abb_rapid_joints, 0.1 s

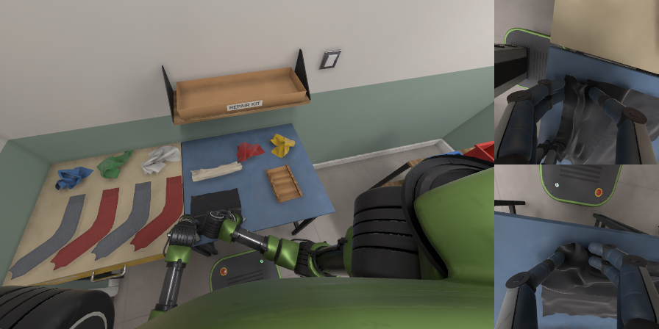R joints -56 -6 98 -34 -115 -54, 303 2 797, 7 3 -100, -24 97 1, 36, tips 0 -27 145, 12 26 146, -12 25 146. L joints -16 -31 118 -18 -54 -148, 316 178 798, -4 -2 -100, 99 16 -4, 35, tips 0 27 145, 12 -26 147, -12 -25 147. Torso joints 678. Base. Camera 97 -15 1669, 51 -12 -85, -23 -97 0
T_ROB_R: MoveAbsJ [-56.1,-5.9,98.5,-33.7,-114.9,-54.5], vmax, fine, tool0;
T_ROB_R: g_MoveTo 35.8;
T_ROB_R: Set_thumb [0.0,-27.3,144.9];
T_ROB_R: Set_index [11.5,26.0,146.0];
T_ROB_R: Set_middle [-11.5,25.3,146.1];
T_ROB_L: MoveAbsJ [-16.0,-30.6,117.9,-18.3,-53.5,-148.0], vmax, fine, tool0;
T_ROB_L: g_MoveTo 35.5;
T_ROB_L: Set_thumb [0.0,27.2,145.3];
T_ROB_L: Set_index [11.5,-25.6,146.5];
T_ROB_L: Set_middle [-11.5,-25.1,146.5];
Set_torso [677.7];
Set_base [0.0,0.0,0.0];

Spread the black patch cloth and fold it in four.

T_ROB_R: MoveAbsJ [-55.7,-6.3,98.8,-33.8,-114.6,-54.7], vmax, fine, tool0;
T_ROB_R: g_MoveTo 44.8;
T_ROB_R: Set_thumb [0.0,-32.5,145.8];
T_ROB_R: Set_index [11.5,31.0,147.0];
T_ROB_R: Set_middle [-11.5,26.6,146.1];
T_ROB_L: MoveAbsJ [-16.6,-31.0,118.1,-18.7,-53.6,-147.3], vmax, fine, tool0;
T_ROB_L: g_MoveTo 37.6;
T_ROB_L: Set_thumb [0.0,27.9,145.5];
T_ROB_L: Set_index [11.5,-26.8,146.9];
T_ROB_L: Set_middle [-11.5,-26.0,146.5];
Set_base [0.0,0.1,0.0];
